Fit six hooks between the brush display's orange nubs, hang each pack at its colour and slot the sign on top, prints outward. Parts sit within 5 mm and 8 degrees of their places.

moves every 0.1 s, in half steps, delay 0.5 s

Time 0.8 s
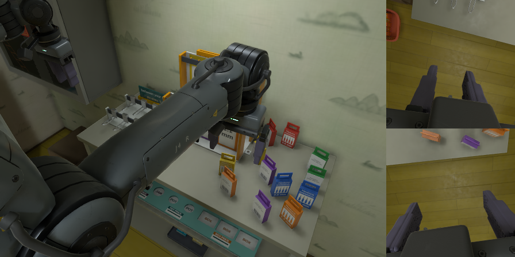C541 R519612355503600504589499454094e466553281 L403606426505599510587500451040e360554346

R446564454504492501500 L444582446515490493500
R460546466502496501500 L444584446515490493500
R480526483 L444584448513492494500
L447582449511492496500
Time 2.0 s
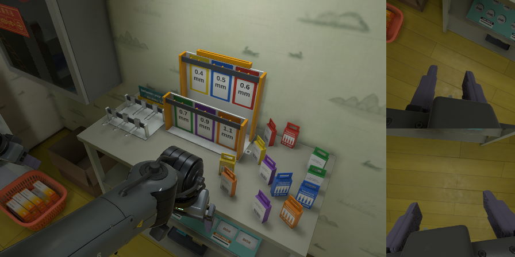C541 R493644334504599513595500469094e445556256 L369657393513591539595500469040e314549322

B512501495
B523503489
B534505484
B544505480
B552506477
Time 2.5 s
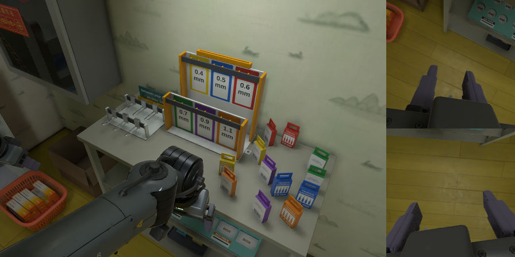C541 R493644334504599513595500469094e445556256 L369658393512591539595500469040e314549322

B557506474
B561507472
B563507472
B563507472
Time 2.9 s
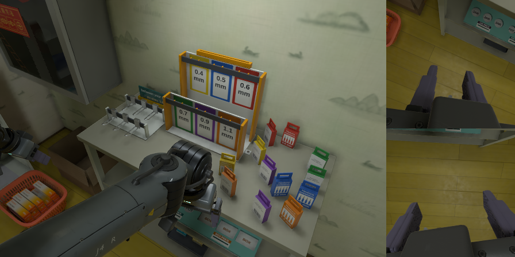C541 R499644339505599513594500466094e448556263 L376658401514591539594500466040e319549332

B560506472
R499500498 B556506474
B549505478
B541504481
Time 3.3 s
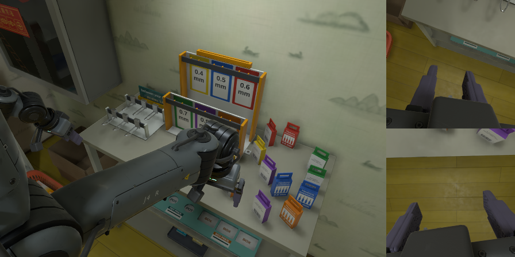C541 R514644353506599512591500458094e458556281 L397658425517591537591500459040e335549361

B532504485
B521503490
B510501496
hold
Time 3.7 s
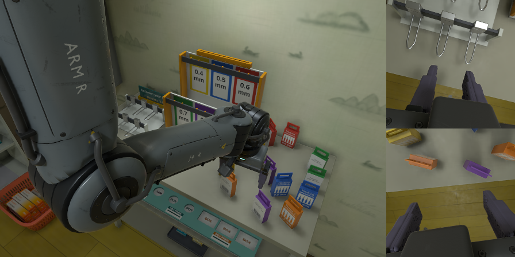C541 R533644367507599512587500451094e470556300 L422658449520591536587500451040e354549390

hold
hold
hold
hold
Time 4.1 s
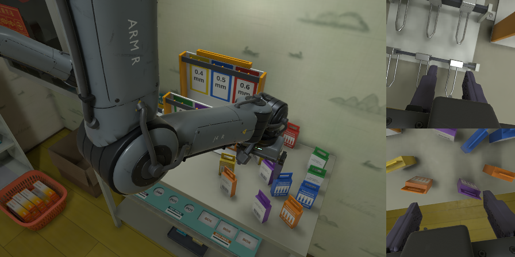C541 R543644374507599512585500447094e478556309 L437658461521591535585500447040e366549405

L513514502500502500500
L525524503500504500500
L521516504
L504506500500502500500
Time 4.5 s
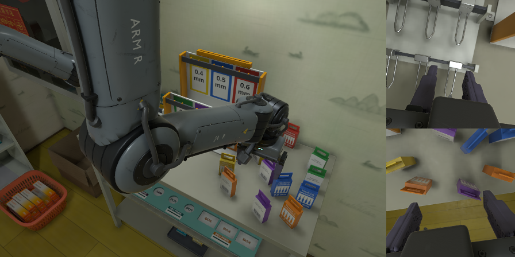C541 R543644374507599511585500447094e478556309 L437658461521591535585500447040e366549405

hold
hold
L501516502
L502532503
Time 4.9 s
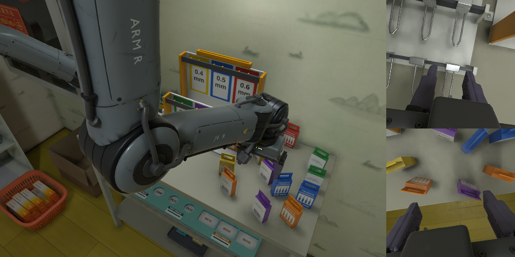C541 R543644374507599511585500447094e478556310 L440661461522591535584500446040e370551406

L502538503
L503536505
L502522503
hold
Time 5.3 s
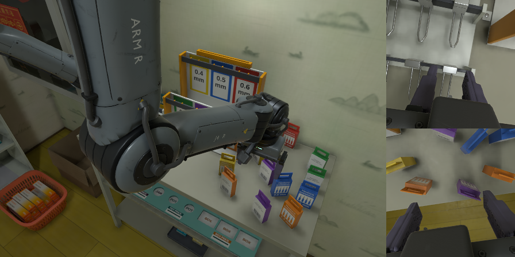C541 R543644374507599511585500447094e478556310 L440662461522591534584500445040e371551407

hold
L500500500500500500481
L500500500
hold
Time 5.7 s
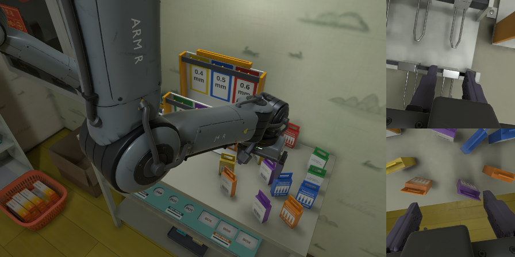C541 R543644374507599511585500447094e478556310 L441669462522591534584500445040e377553408

hold
hold
hold
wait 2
L500500500500500500495
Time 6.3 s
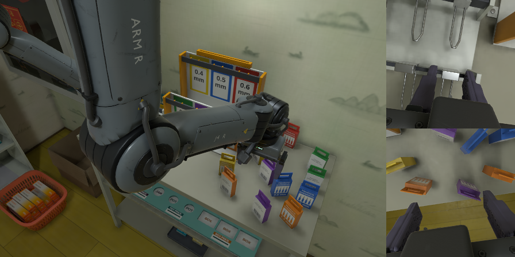C541 R543644374507599511585500447094e478556310 L441670462522591534584500445040e378553409

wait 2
L500476500
L503452501
L514434508
L532420514499500498500
L555410521
L570406528
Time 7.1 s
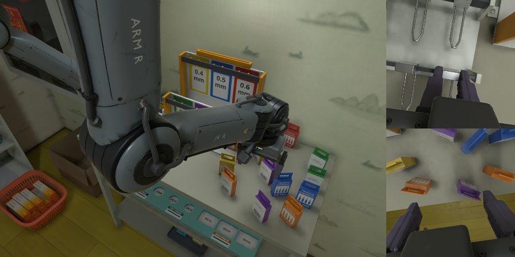C541 R543644374507599511585500447094e478556310 L441670462522591534584500445025e378553409

L582406532497500499500
L585410533e536510525
L588412534498500501500
L591416531497500502500
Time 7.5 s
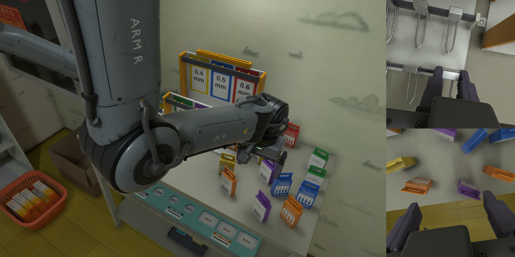C541 R543644374507599511585500447094e478556310 L444656464523591534584499445025e371551407

L597424530
L601428528498500501500
L600430526499500503500
L593432526
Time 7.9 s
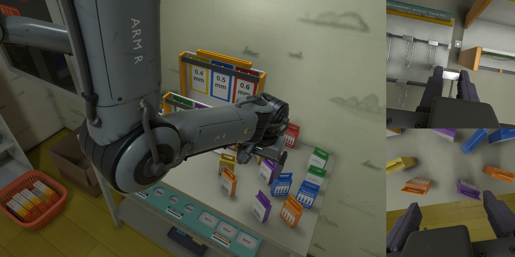C541 R543644374507599511585500447094e478556310 L461635470523592533584498445025e375552411

L573444521501500502500
L549462515
L523480507
L508494502
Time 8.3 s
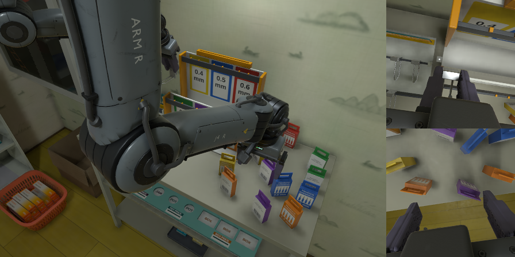C541 R543644374507599511585500447094e478556310 L483618477522593531584498445025e392555417

hold
hold
L503506505
L505514509
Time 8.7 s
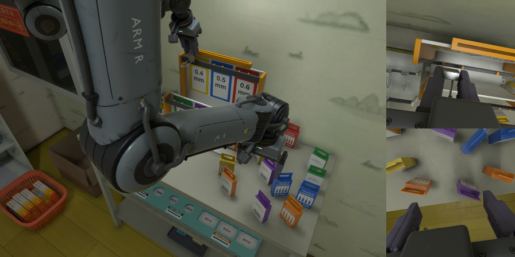C541 R543644374507599511585500447094e478556310 L499605482520593531584500446025e406554425

L504522507
L502528503
L501530502
L501524502502500499500
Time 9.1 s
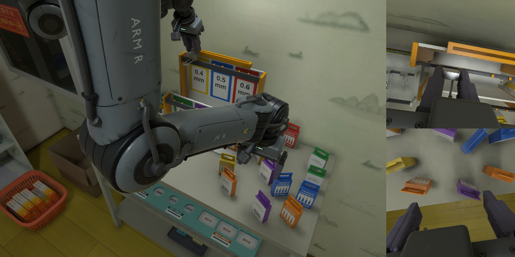C541 R543644374507599511585500447094e478556310 L500605482520593531584500445025e407554425

L499512503
L499504503
hold
hold
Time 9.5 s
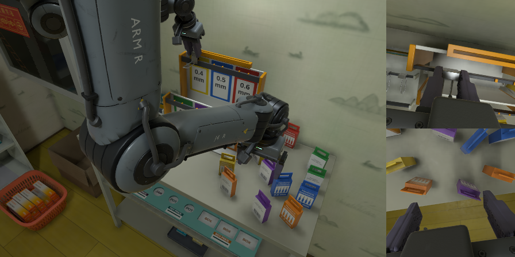C541 R543644374507599511585500447094e478556310 L501609483520593531584500445025e409553426

L501500502500500500515
hold
hold
hold
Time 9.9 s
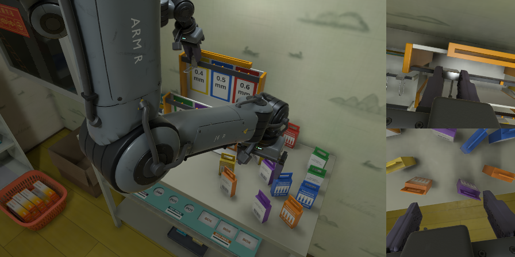C541 R543644374507599511585500447094e478556310 L501613483521593532584500445025e409553426

hold
hold
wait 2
L498480497
L493460492
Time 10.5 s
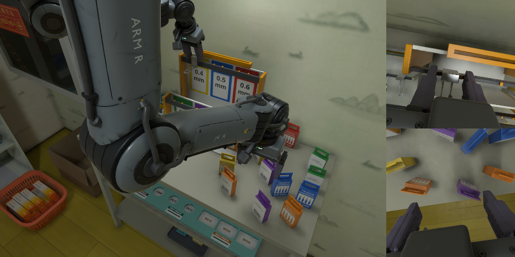C541 R543644374507599511585500447094e478556310 L501613483521593531584500445040e409553426

L479468492
L462490490
L432520485
L407542481
L393558481
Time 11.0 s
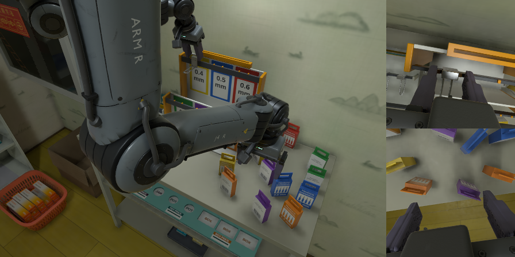C541 R543644374507599511585500447094e478556310 L501610483521593532584500445040e408553426

L393566485
L397572485503500501500e418488472
L400578485e423484481
L404584488502500499500e438484482
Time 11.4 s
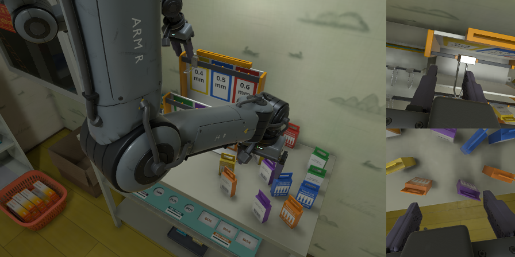C541 R544644374507599512585500447094e478556310 L489610480520593531584500445040e400555422

L408588487502500496500e451484480
L413592487
L415594486502500499500
L413588487502500499500
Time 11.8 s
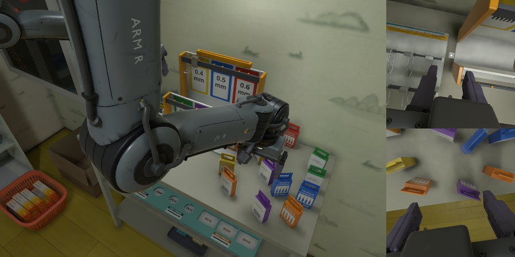C541 R543644374507599511585500447094e478556310 L465625476520592532584501445040e381554413

L415578486
L429558487
L449536489
L473518493
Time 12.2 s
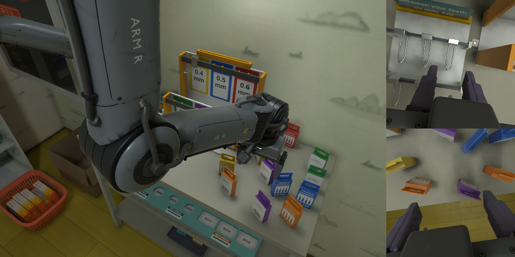C541 R543644374507599511585500447094e478556310 L445645473522592534584500445040e370550409

hold
L502500499500500500500
hold
L502502499
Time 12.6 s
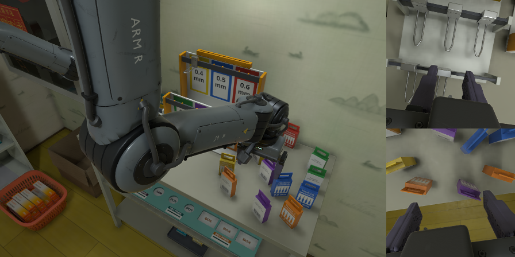C541 R543644374507599511585500447094e478556310 L428661470522591534584500445040e366549408

L505516504
L509530507
L509534507
L505532504
L502520503
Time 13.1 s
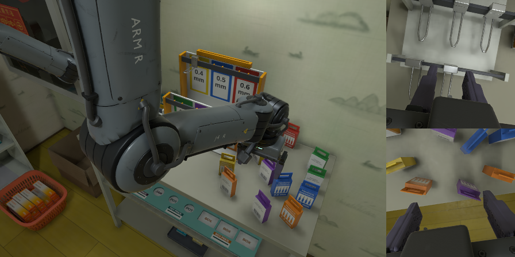C541 R543644374507599511585500447094e478556310 L426662470522591534584500445040e366549407

hold
hold
L500500500500498500481
hold
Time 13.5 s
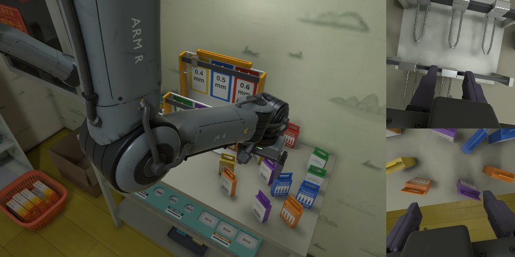C541 R543644374507599511585500447094e478556310 L427667471522591534584500445040e371551409

hold
hold
hold
hold
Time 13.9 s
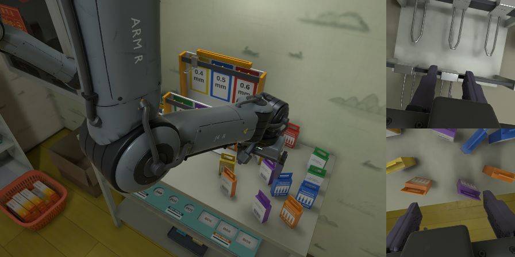C541 R543644374507599511585500447094e478556310 L428670471522591534584500445040e373551410

hold
L500500500500500500495
hold
hold
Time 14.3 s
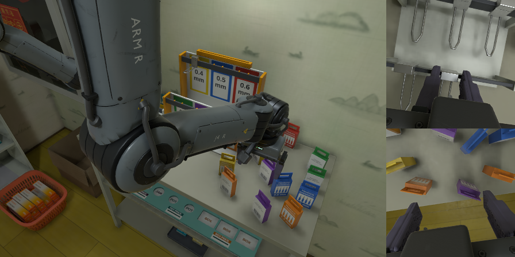C541 R543644374507599511585500447094e478556310 L428670471522591534584500446026e373552410

L500476500
L503450501
L515428502
L536412502498502501500
L558404503497502502500e478492499
L575402504497500502500e499500505
L586402504497500502500
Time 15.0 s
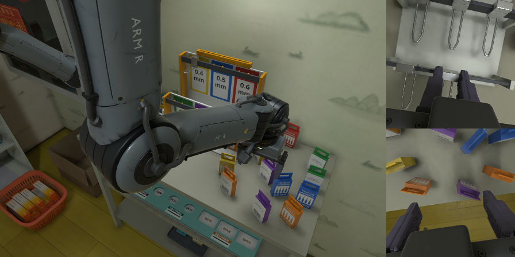C541 R543644374507599511585500447094e478556310 L428666471522591534584500446025e372551410

L592404501497500502500
L594408502
L594412502498500501500
L598416500
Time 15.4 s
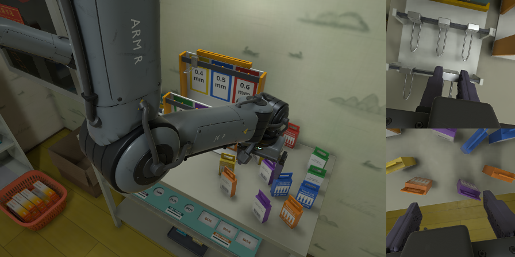C541 R543644374507599511585500447094e478556310 L437647472521592533584500445025e364548407

L602418499498500501500
L607424496
L612436493
L620454491
